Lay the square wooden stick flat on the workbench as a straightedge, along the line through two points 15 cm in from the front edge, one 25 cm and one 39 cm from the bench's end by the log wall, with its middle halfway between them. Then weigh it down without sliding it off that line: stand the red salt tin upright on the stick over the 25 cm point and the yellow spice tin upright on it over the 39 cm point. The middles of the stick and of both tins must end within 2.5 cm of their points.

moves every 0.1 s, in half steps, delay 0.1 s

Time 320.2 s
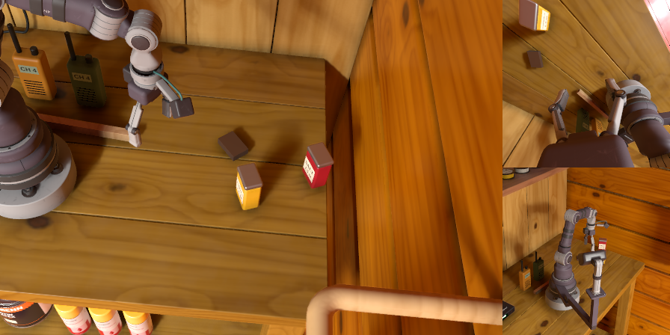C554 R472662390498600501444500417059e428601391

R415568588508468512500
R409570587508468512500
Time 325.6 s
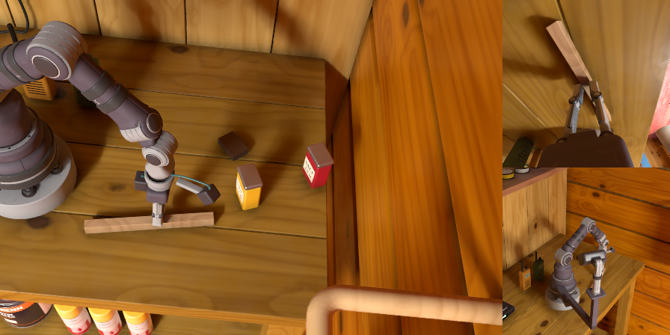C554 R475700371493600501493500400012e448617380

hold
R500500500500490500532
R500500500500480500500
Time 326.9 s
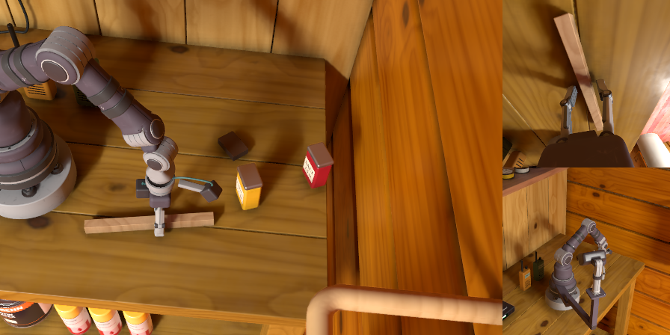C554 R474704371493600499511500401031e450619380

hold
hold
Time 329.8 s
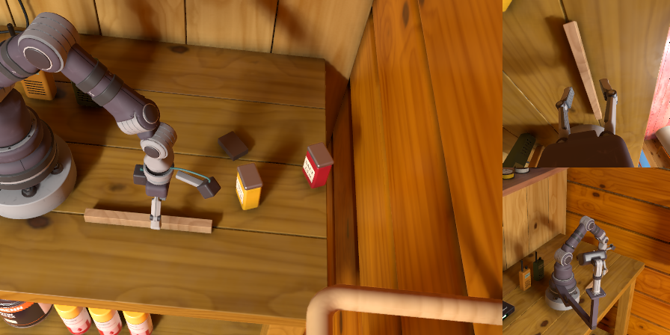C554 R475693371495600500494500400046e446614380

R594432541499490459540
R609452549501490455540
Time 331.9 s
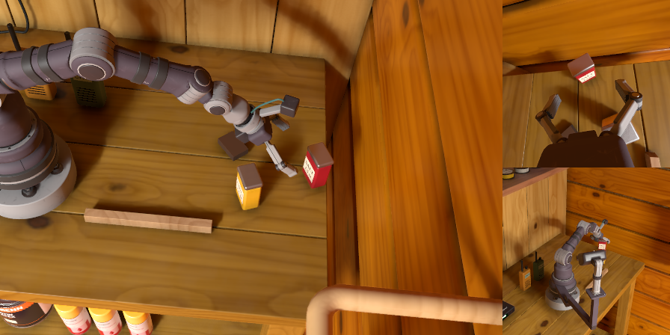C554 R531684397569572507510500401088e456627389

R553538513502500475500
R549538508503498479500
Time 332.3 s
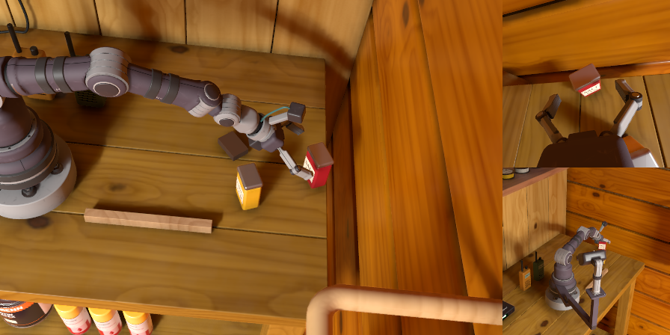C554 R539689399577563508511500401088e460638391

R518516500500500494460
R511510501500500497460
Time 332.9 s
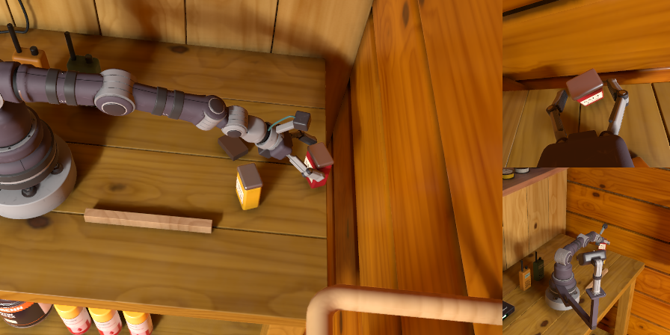C554 R543693399580559509511500401063e460648392

hold
hold
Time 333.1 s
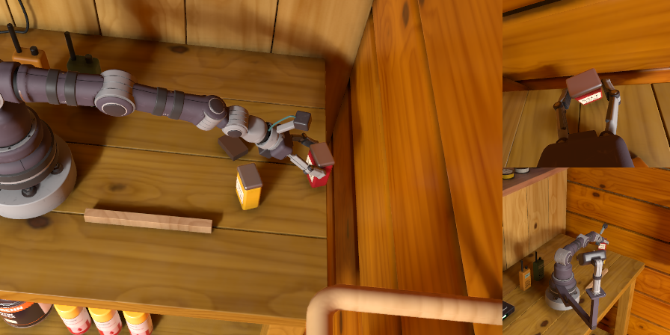C554 R543692399580559509511500401051e460648392

hold
hold
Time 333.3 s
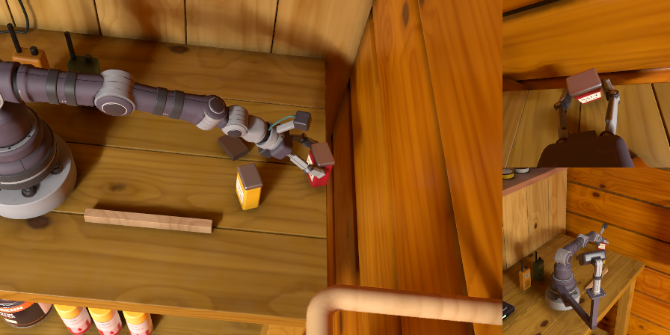C554 R543692399580559509511500401050e460648392

R497496500
R493490498
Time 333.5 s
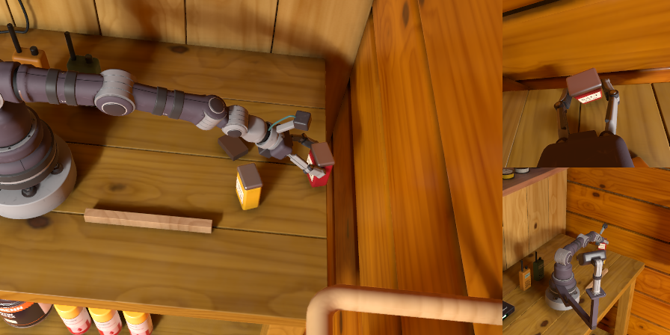C554 R543692399580559509511500401050e460648392

R483476499
R471460496500498500500
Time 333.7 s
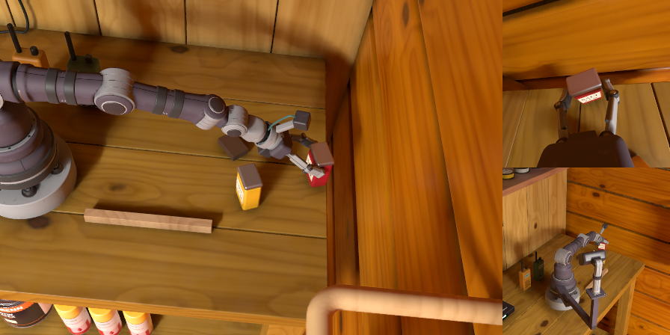C554 R542692399580560509511500401050e460647392

R458436488500486506500
R452416478499474508500
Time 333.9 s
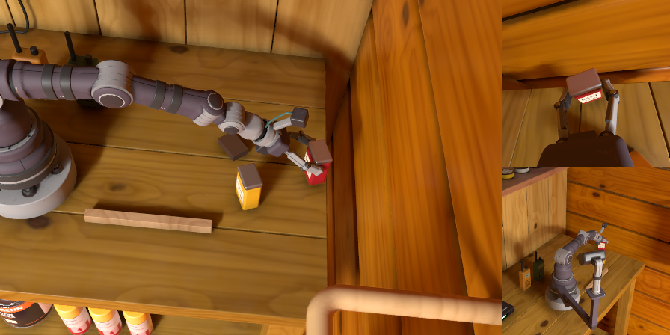C554 R541690399580560509511500401050e460641391

R451408463499462511500
R452412452499454508500
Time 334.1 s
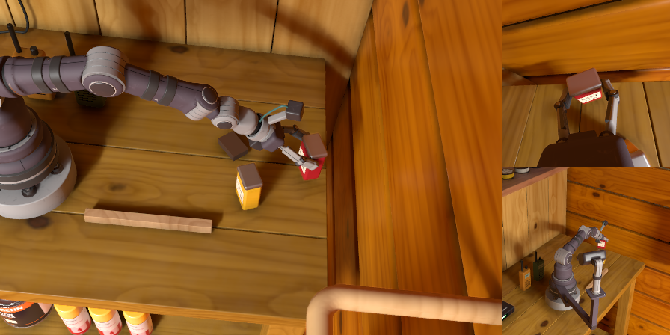C554 R537684398578561513517500401050e458632388

R451424445498450507500
R447438440498448504500
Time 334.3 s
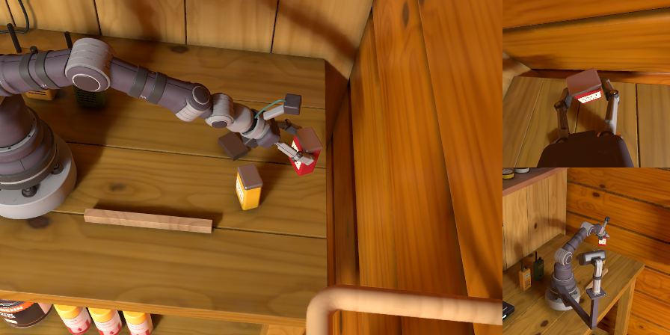C554 R533676394574564522528501404050e455626383

R440450438497446503500
R433462436498446501500
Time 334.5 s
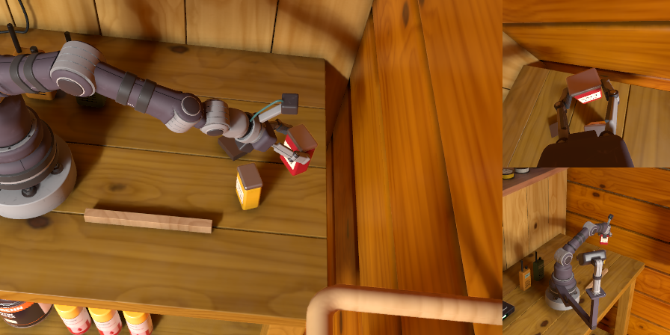C554 R529671390569565532541501409050e452624378

R426476437497446500500
R419488438499446498500
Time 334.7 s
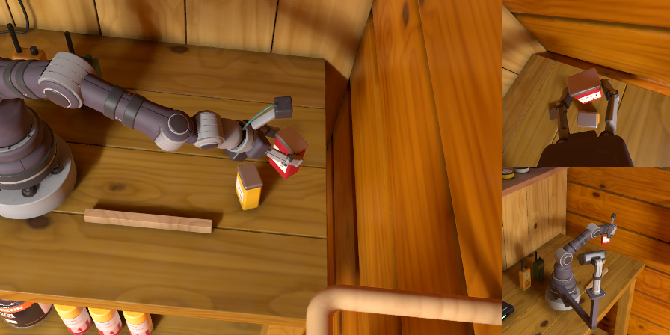C554 R524667385563565542554501416050e450624373

R410502440497446497500
R404512442497448497500
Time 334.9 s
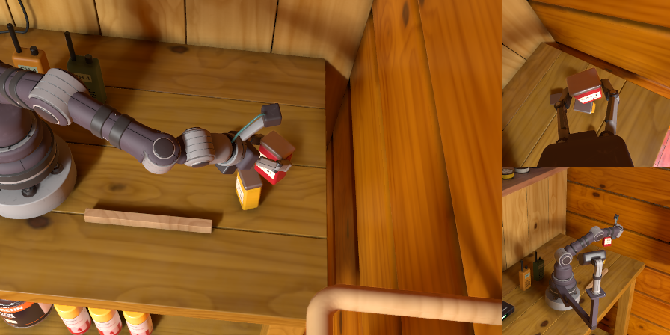C554 R518666380557565550566501425050e448627367

R402524449499448496500
R402536455502448496500
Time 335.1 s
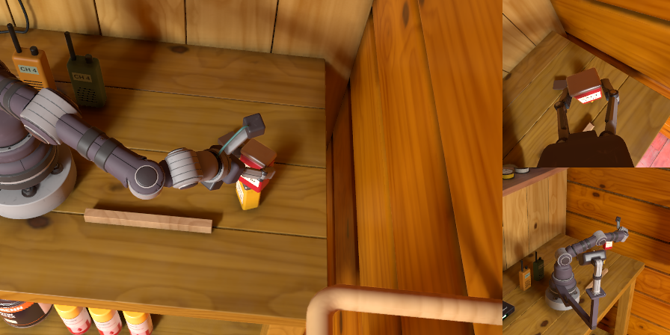C554 R511666376549565558576500435050e446630362

R404548463505448496500
R407556471506450498500
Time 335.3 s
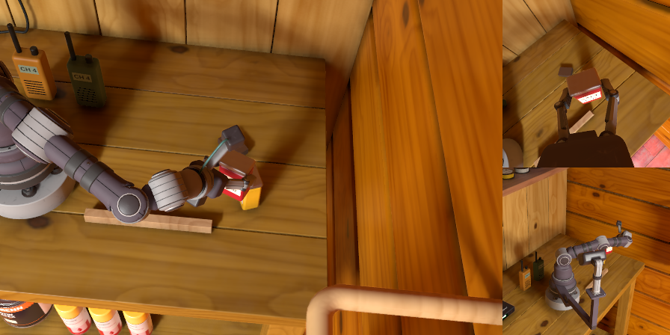C554 R503669372541564564585499447050e444634358

R419560482506454498500
R434560487507460499500
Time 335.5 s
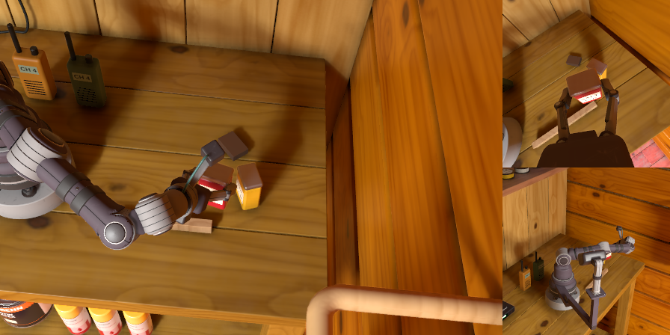C554 R495673369532563571591499459050e441640354

R454554492507470499500
R472544495506480500500
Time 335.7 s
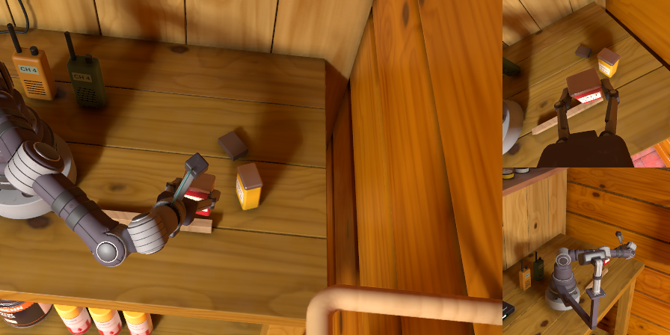C554 R490678368524562575595499470050e440644353

R487530498
hold
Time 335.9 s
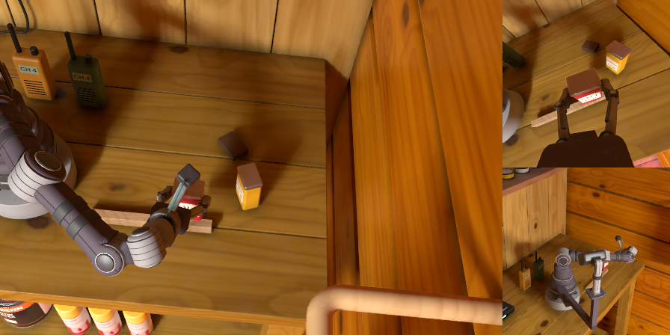C554 R487682368519560578597500477050e440648353

R500506500500498500500
hold
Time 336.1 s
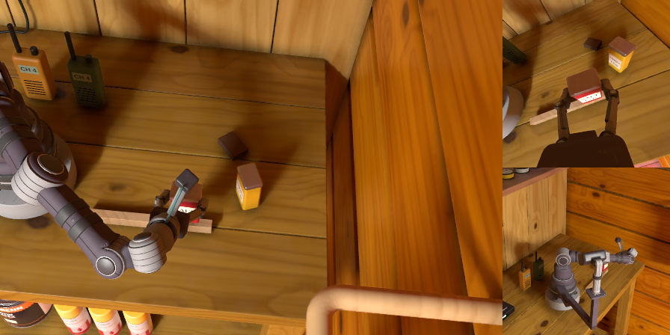C554 R486683368517560578598500478050e441650353

hold
hold
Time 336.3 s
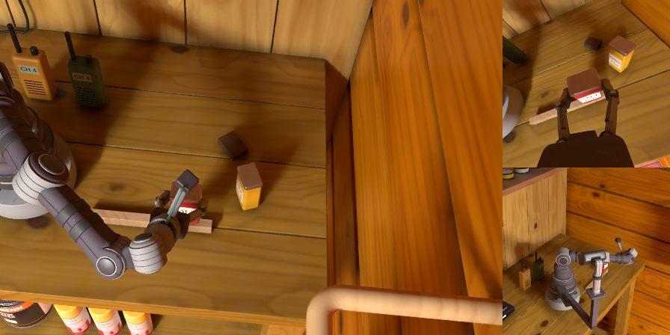C554 R486684368517560578598500479050e441650354

R499510498
R500520497502498499500
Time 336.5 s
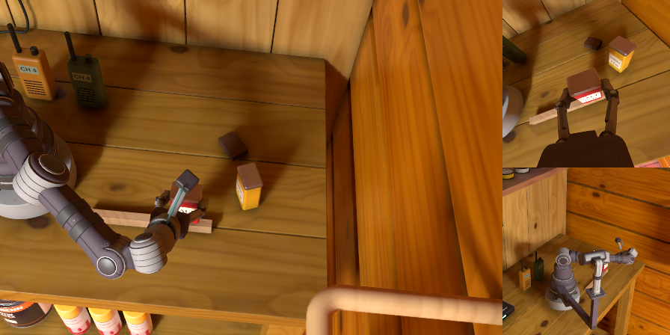C554 R486684368517560578598500479050e441650354

R500526497
R499524498500498500528
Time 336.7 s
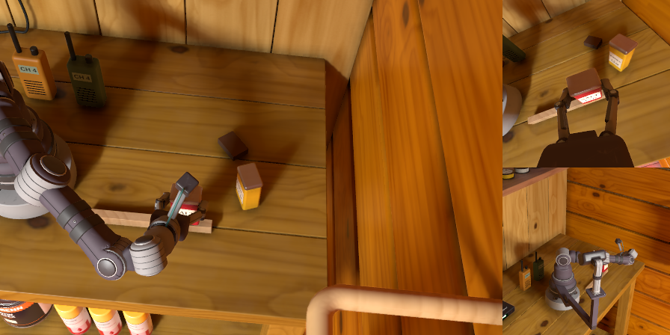C554 R486685367517559579598500479050e441651354

R499518498
hold
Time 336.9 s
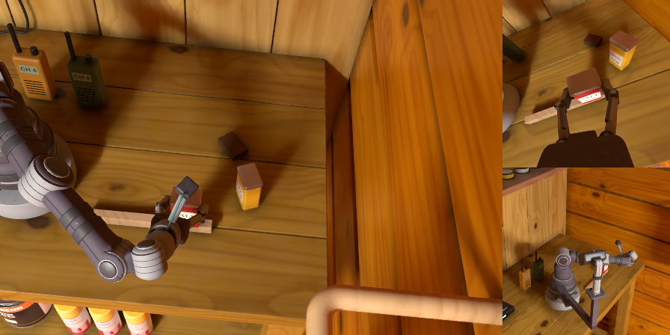C554 R486687367516559579598500480050e441653354

hold
R500502500
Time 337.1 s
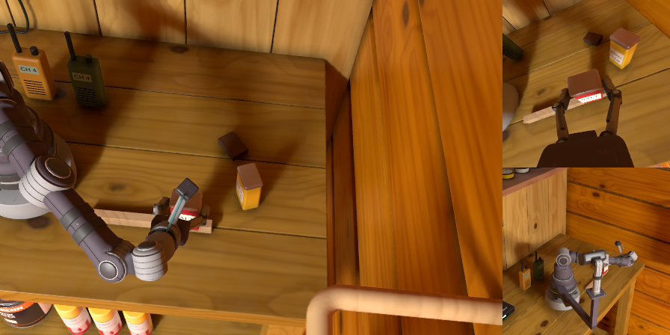C554 R486688367516560579598500480059e442653355

hold
hold
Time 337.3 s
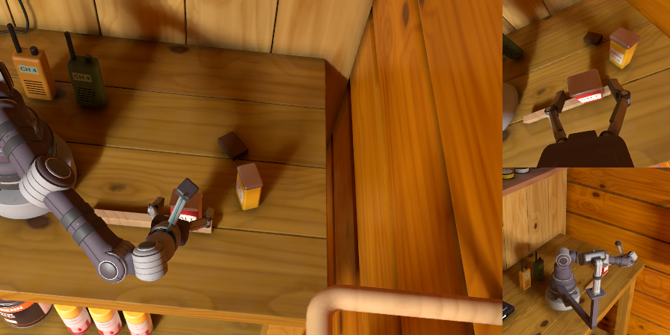C554 R486688367516560579598500480076e442653355

hold
hold
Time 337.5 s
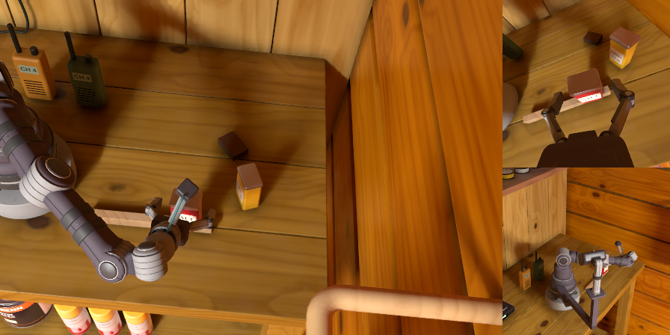C554 R486688367516560579598500480078e442653355

hold
R500486497
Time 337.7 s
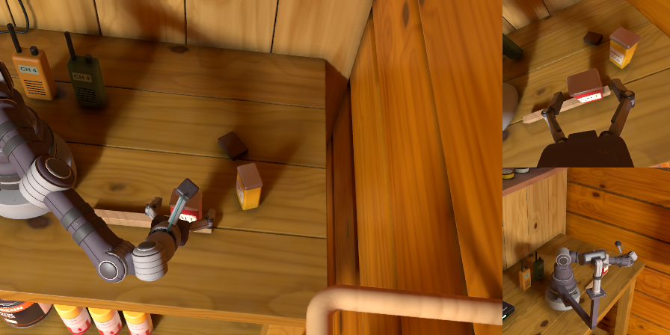C554 R486688367516560579598500480078e442653355

R499466493
R497434487498504501500
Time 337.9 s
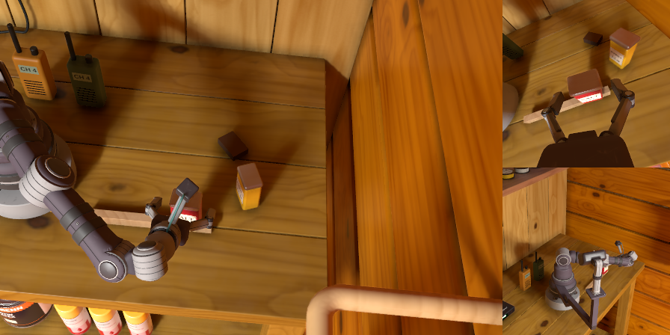C554 R486687367516560579598500480078e442653355

R500410484495506504500
R512408490491516511500
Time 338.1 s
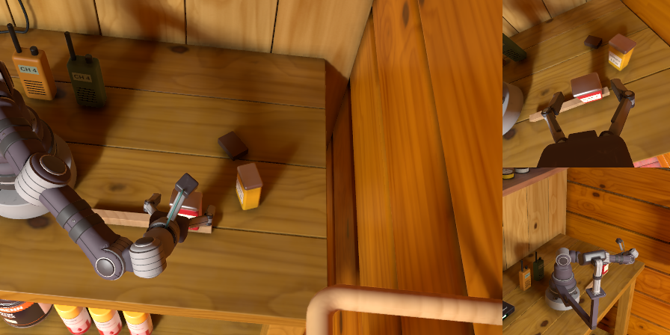C554 R486682366517560578598500479078e441651354

R527422498487524519500
R538446507482530523500
